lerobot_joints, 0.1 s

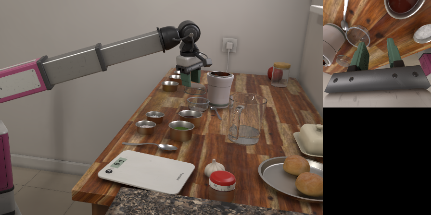R joints -61 107 178 189 6 -100 53, 350 790 149, -2 15 -99, 16 -97 -16, 40. Camera 1355 -30 482, -78 54 -32, 56 83 4
{"j1.pos": -61.4, "j2.pos": 107.4, "j3.pos": 178.4, "j4.pos": 188.8, "j5.pos": 5.5, "j6.pos": -100.1, "j7.pos": 53.3, "grip.pos": 42}

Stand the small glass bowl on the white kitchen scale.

{"j1.pos": -64.4, "j2.pos": 106.3, "j3.pos": 178.4, "j4.pos": 188.7, "j5.pos": 5.4, "j6.pos": -98.4, "j7.pos": 55.9, "grip.pos": 42}
